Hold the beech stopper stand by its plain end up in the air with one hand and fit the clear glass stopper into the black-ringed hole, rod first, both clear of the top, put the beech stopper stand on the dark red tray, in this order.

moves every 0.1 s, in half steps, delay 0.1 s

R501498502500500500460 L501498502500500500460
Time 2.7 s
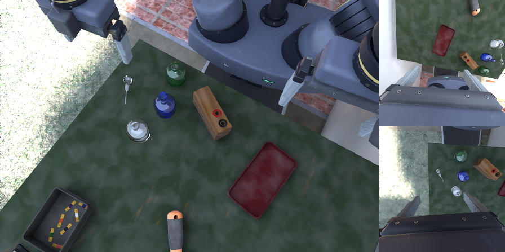C570 R458605322500600500591500459110e482550397 L549591282500600500409500541110e609548331

R501504504498498501460 L495506506497494500460
R503514510497492500460 L483516515496486498460
R503526518496486501500 L469530528493476498464
R504538522493480500460 L454544539490464497500
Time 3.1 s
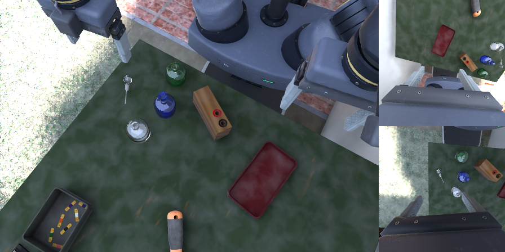C570 R458607323500600499593499462093e482550398 L547594284501600498406502535080e609548331

R504550529490474503460 L443554547486456498500
R505560534490470503473 L438560551486452498500
R505564534490470503500 L436560552484450499500
R505566531490472503500 L435562550483450500500
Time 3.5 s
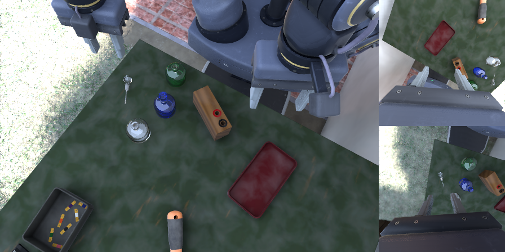C570 R459618329499600492598499480044e485549406 L535605293505599490400505504066e604547333

R505564526492480503500 L437560549482452503500
R505560521494486502500 L438562551482452503500
R503552515 L443564547485458503500
R503544510498498501500 L446572545488464504500
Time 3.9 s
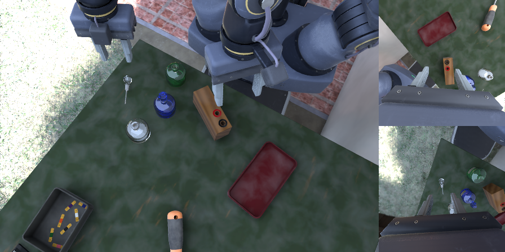C570 R460633334499599487600500494044e487549411 L520620305510597479406503467066e589548337

R502532506 L459570535492476503500
R502524503 L470566527
R502514503 L482554516498498501500
L488540511
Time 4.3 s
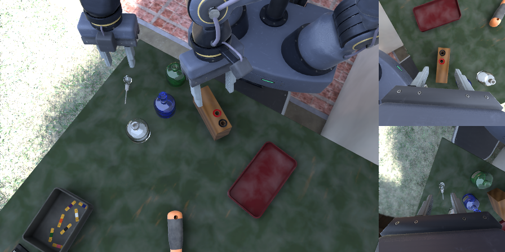C570 R459638335499599487600500494044e486549410 L513634310512597477410500456066e579551339

L496522508
L501508504
hold
hold
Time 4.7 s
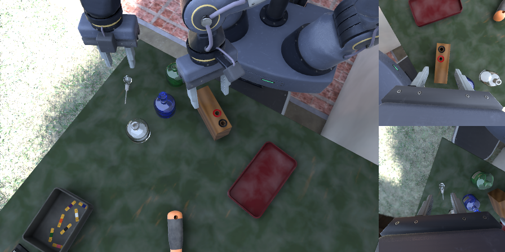C570 R459638335499599487600500494044e486549410 L512637311511597477410500457066e577551339

hold
hold
R504498502
R506498501 L504496502
hold
R503498500
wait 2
R503508500 L503508500
R503522500 L503524498
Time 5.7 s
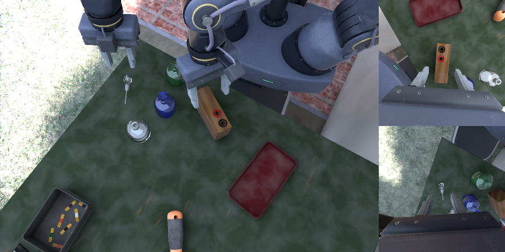C570 R460638335499599487600500494044e487549410 L512637311511597477410500457066e577551339

R502540499500498500500 L503540498
R502550499 L503552498
R502554499 L503554498
R502554499 L505554496
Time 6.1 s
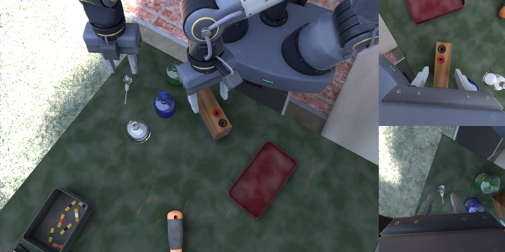C570 R460646335499599487600500495044e484549406 L512644311511597477410500457066e574552338

R502548499 L504548499498498501500
R502536499 L504536499
R503522500 L503522500
hold
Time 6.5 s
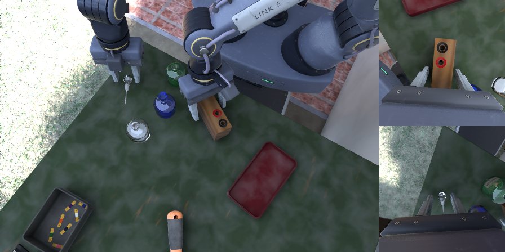C570 R460657334499599487600500495044e481551400 L513655310511596476410500456066e570555337

hold
R501496502500500500460 L503498500501500502460
R501498502500500500460 L503500500500500500460
R501498502500500500460 L503500500500500500460
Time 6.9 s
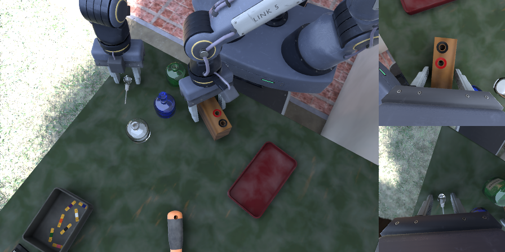C570 R460657334499599487600500495044e481551400 L513655310511597477410499456066e570555337

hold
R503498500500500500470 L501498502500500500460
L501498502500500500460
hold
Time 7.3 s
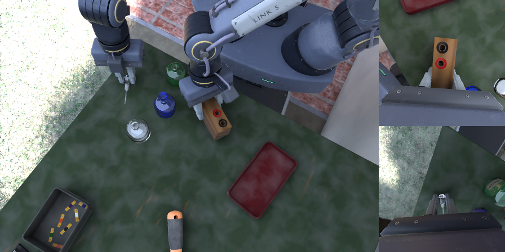C570 R460657334500599487600500495018e481551400 L513655310511596476410500456040e570555337

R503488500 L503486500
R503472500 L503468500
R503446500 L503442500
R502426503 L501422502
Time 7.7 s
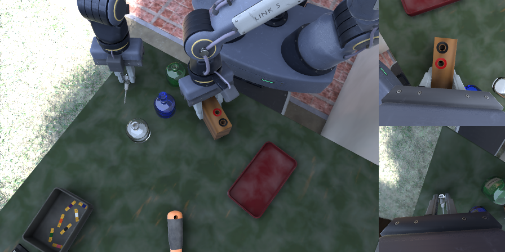C570 R460655334500599487600500495018e482550401 L513653310511597477410500456040e571554337

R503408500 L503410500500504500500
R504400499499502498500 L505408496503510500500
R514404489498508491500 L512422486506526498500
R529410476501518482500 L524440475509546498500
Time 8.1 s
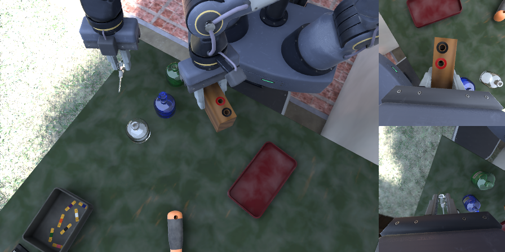C570 R460635334500599486600499493019e487549411 L513634309510597477408500461040e581550338

R546424458503530470500 L529464469510560497500
R558442447503538460500 L531484467510564500500
R565456440507542455500 L531494467510568500500
R566462439510542453500 L532496469508568501500
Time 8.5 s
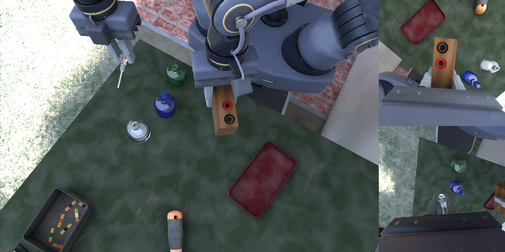C570 R469621325519597486593477471018e484549404 L518628303502598482400502502040e592549333

R566464439513542453500 L532494469506568501500
R566462441516542454500 L531494467504568502500
R564462443520540456500 L529494469504568505500
R564462443521538455500 L531494467502568506500
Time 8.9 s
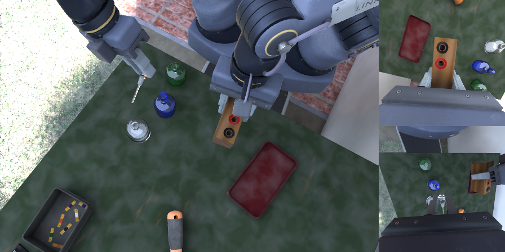C570 R483613312546588486569455443018e480551393 L524627296493599488413500549040e601549329

R565462440526536454500 L531494467499568506500
R563460441528534454500 L530494470499568506500
R562460442530532456500 L530494470498568507500
R563458441533530453500 L531494467496568508500
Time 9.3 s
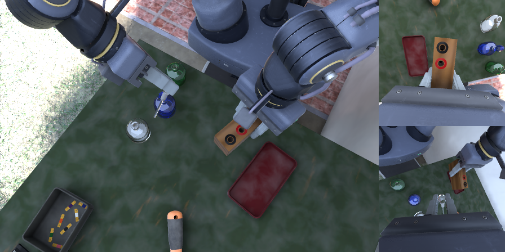C570 R494606301565574487540451423018e478554384 L529627290485599493441497580040e607550327

R563458444536528454500 L527494470494564509500
R562460442537524455500 L526494471493560510500
R564462445540522456500 L523494478494550509500
R568466450541518458500 L517496485495536506500
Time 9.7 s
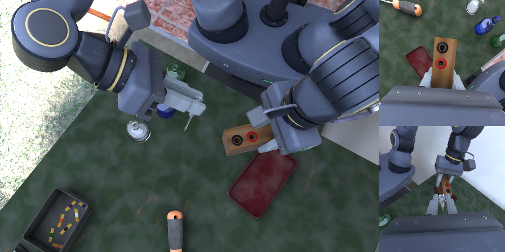C570 R506598289584554488509465407018e476558372 L535626283477597498483498598040e614551325

R567474463536514461500 L508496491498522504500
R566488479531510467500
R556496491525508477500
R542500496518506484500 L502498503
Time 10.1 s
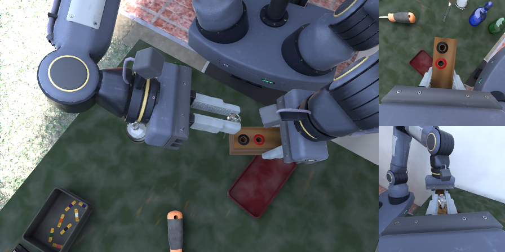C570 R521593280595530491493493401018e477562362 L537625281473596501501499600040e615551324

R524500499508502491500
R511502502502500496500
R502500503
hold
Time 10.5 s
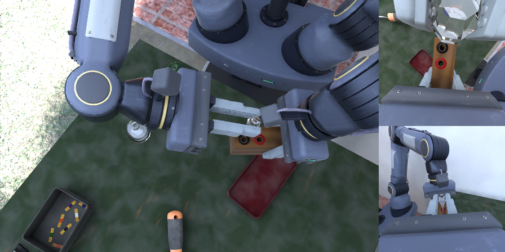C570 R526593280596525491491500400018e477562362 L538625281473596501501499600040e616551325

R500498503
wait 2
R500498503 L500498503
L498498504
hold
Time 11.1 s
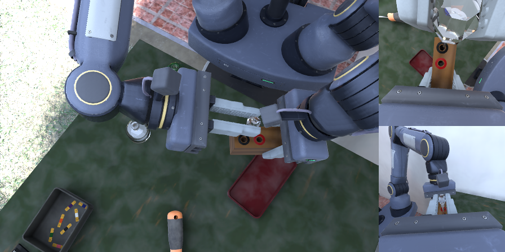C570 R526593280596525491491499400018e477562362 L537625281474596501501499600040e616551324

hold
hold
R500508500503500500500
R502516499
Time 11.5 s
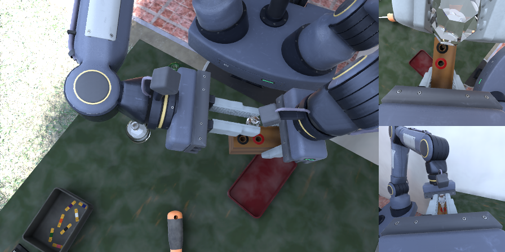C570 R526594280596525491491500400018e477562362 L537626281474596501501499600040e615551324

R502524499
R501526502
R500532503
R500532503
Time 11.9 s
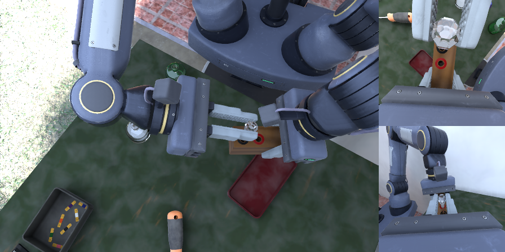C570 R526600280596525491491501400018e476564360 L537626281474596501501499600040e615551324

R501530502
R501528502500502500500
R501522502500510500500
R500514503501518502500
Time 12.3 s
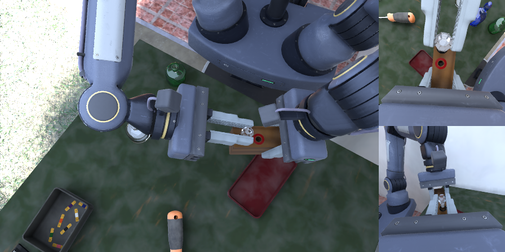C570 R526605279596525490490501401018e475565359 L537626281474596501501499600040e615551324

R500508503501522502500
R500508500500522500500
R500510500500518500500
R500510500498516501500
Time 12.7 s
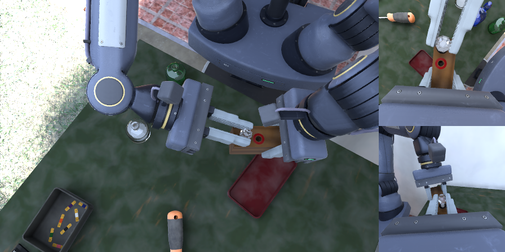C570 R525608279593526475474501404018e475561366 L537626281474596501501499600040e615551324

R501512502500516500500
R500512503499516498500
R500508503499516498500
R498504501500518500500 L501496502498500501500
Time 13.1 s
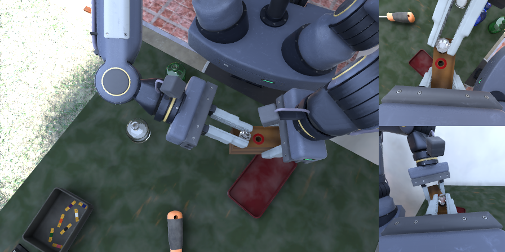C570 R525610279590525464463501407018e475559370 L537626281475597501501499600040e615551324

R498502501502520499500
R498504501500520500500 L501494502
R498502501500520500500
R500502500501518502500
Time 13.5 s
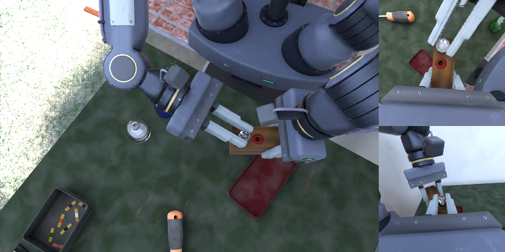C570 R525610279585524454452501412018e476557374 L537626281475597501501500600040e615551324

hold
R501502502500504500500
R498500501
R500496503500500503500
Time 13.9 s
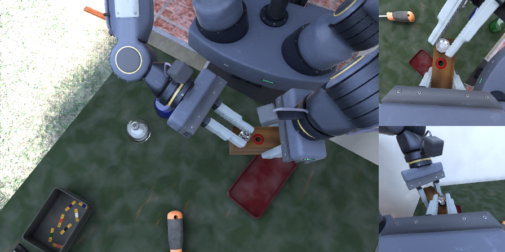C570 R525610279582524448446501416018e477556377 L537626281475597501501500600040e615551324

R501494502
R501492502501500502500
R501494502501500502500
hold
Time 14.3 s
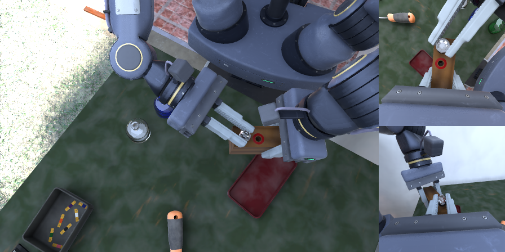C570 R525610279582526448446501416018e477555377 L537625281473596501501500600040e615551324

hold
hold
R500502503499500498500
R500504503500500497522
R500504503
